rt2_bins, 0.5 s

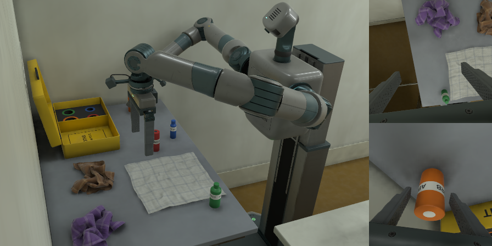R 467 -677 60, 38 -33 -86, 65 76 0, 82. L 678 211 386, 0 0 -100, 0 -100 0, 128. Base. Camera 973 1223 1045, -34 -80 -49, -93 37 4

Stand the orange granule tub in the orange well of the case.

0 128 128 128 128 128 128 115 128 128 128 128 128 128 0 128 128 128
